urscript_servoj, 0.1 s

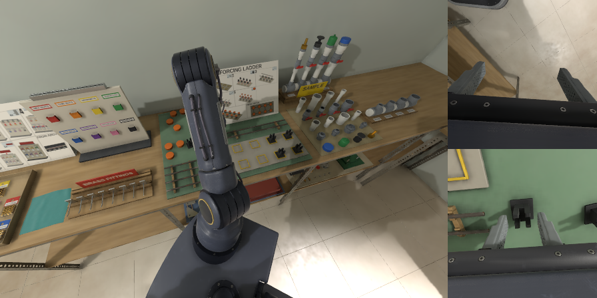R joints 30 33 -39 97 16 39 -23, 280 -570 60, 0 0 -100, 75 66 0, 44. L joints 15 -5 -3 113 -21 67 -11, 316 363 263, 0 0 -100, 0 100 0, 110. Torso joints 521. Base. Head -66 54. Camera 1 -67 745, 24 -53 -81, -91 -41 0
servoj([0.5229, 0.5726, -0.6739, 1.7005, 0.2842, 0.6802, -0.4000]) # right
rq_move(152) # right
servoj([0.2651, -0.0805, -0.0564, 1.9728, -0.3666, 1.1613, -0.1890]) # left
rq_move(0) # left
set_torso([0.521])
set_base([0.000, 0.000, 0.0000])
set_head([-1.1478, 0.9502])

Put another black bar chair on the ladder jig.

servoj([0.5569, 0.6100, -0.6427, 1.6995, 0.3095, 0.6405, -0.4245]) # right
set_base([0.000, 0.000, 0.0004])
